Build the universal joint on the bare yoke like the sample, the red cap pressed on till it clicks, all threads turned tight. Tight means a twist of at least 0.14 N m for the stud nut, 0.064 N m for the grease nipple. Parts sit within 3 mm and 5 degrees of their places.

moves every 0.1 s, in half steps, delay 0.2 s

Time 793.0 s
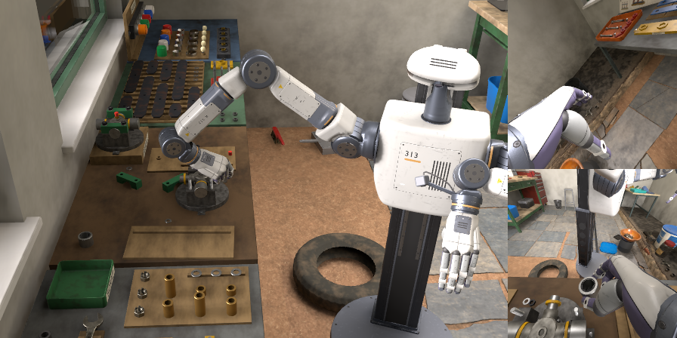C532 R471732621514587547596500470021t515523624i514572625m507545563r490543556l478541551e500645614 L606716491500600500532500595096t515512623i521394624m504394625r487393622l472396602e694680494

R468438524469534516500
R450462530471534516500
R433482537473534518500
R425496540474534520500
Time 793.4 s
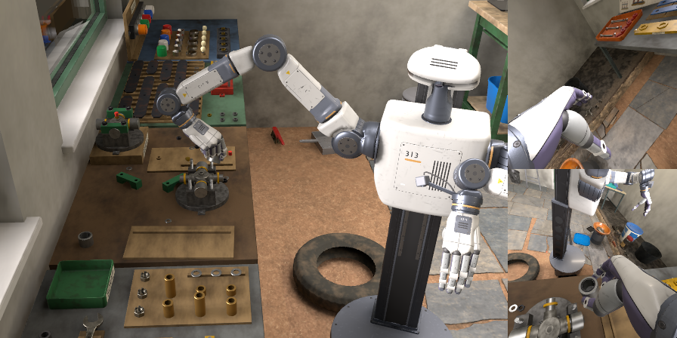C532 R466717624513597522585500447021t515523624i514572625m507545563r490543556l478541551e507638627 L606716491500600500532500595096t515512623i521394624m504394625r487393622l472396602e694680494

R423500542476534522500
R425500542478534526500
R427500542478534528500
R433510537480534529500
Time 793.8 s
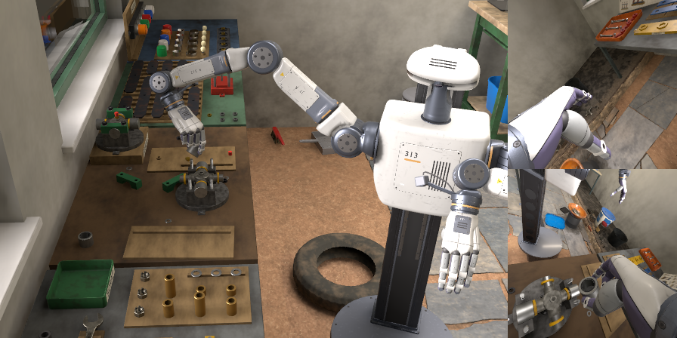C532 R449717632501600501569500427021t515523624i514572625m507545563r490543556l478541551e505645639 L606716491500600500532500595096t515512623i521394624m504394625r487393622l472396602e694680494

R441524532482534529500
R460546523484534531500
R479566512485534533500e535492545
R491580507487534535500
